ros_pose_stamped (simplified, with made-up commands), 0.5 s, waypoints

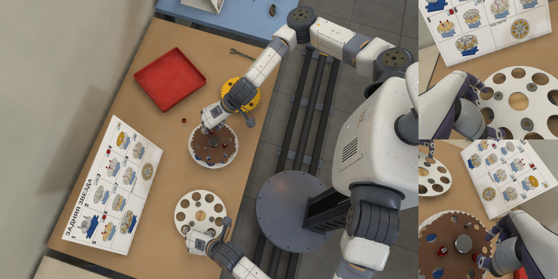R 531 -28 157, 1 -1 -100, 74 67 0, 16, tips 15 25 125, 15 68 125, 6 43 74, -10 40 66, -21 39 60. L 472 325 55, 5 -33 -94, -99 -16 0, 48, tips 15 -3 125, 15 -90 126, 6 -43 74, -10 -40 66, -22 -39 60. Base. Camera 446 436 1321, 7 -34 -94, -95 -30 4
right_pose: {position: {x: 0.5308, y: -0.0284, z: 0.1570}, orientation: {x: 0.407, y: 0.914, z: -0.001, w: 0.005}}
right_gripper: {position: 0.0157}
right_thumb: {thumb_x: 0.0150, thumb_y: 0.0251, thumb_z: 0.1245}
right_index: {index_x: 0.0153, index_y: 0.0684, index_z: 0.1254}
right_middle: {middle_x: 0.0065, middle_y: 0.0432, middle_z: 0.0742}
right_ring: {ring_x: -0.0096, ring_y: 0.0397, ring_z: 0.0664}
right_little: {little_x: -0.0214, little_y: 0.0388, little_z: 0.0595}
left_pose: {position: {x: 0.4721, y: 0.3253, z: 0.0552}, orientation: {x: 0.752, y: -0.637, z: 0.130, w: 0.111}}
left_gripper: {position: 0.0484}
left_thumb: {thumb_x: 0.0154, thumb_y: -0.0033, thumb_z: 0.1246}
left_index: {index_x: 0.0151, index_y: -0.0903, index_z: 0.1256}
left_middle: {middle_x: 0.0062, middle_y: -0.0431, middle_z: 0.0738}
left_ring: {ring_x: -0.0097, ring_y: -0.0398, ring_z: 0.0658}
left_little: {little_x: -0.0215, little_y: -0.0391, little_z: 0.0595}
base: {forward: 0.0000, left: 0.0000, turn_left: 0.000}

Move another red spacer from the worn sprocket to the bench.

right_pose: {position: {x: 0.4731, y: -0.0023, z: 0.1158}, orientation: {x: 0.321, y: 0.947, z: -0.001, w: 0.003}}
right_thumb: {thumb_x: 0.0151, thumb_y: 0.0250, thumb_z: 0.1245}
right_index: {index_x: 0.0152, index_y: 0.0680, index_z: 0.1254}
right_middle: {middle_x: 0.0064, middle_y: 0.0434, middle_z: 0.0737}
right_ring: {ring_x: -0.0096, ring_y: 0.0398, ring_z: 0.0665}
right_little: {little_x: -0.0212, little_y: 0.0388, little_z: 0.0595}
left_pose: {position: {x: 0.4720, y: 0.3254, z: 0.0552}, orientation: {x: 0.752, y: -0.637, z: 0.130, w: 0.111}}
left_thumb: {thumb_x: 0.0154, thumb_y: -0.0034, thumb_z: 0.1246}
left_index: {index_x: 0.0150, index_y: -0.0901, index_z: 0.1256}
left_middle: {middle_x: 0.0062, middle_y: -0.0433, middle_z: 0.0733}
left_ring: {ring_x: -0.0098, ring_y: -0.0399, ring_z: 0.0659}
left_little: {little_x: -0.0212, little_y: -0.0391, little_z: 0.0593}
base: {forward: 0.0000, left: -0.0001, turn_left: 0.000}
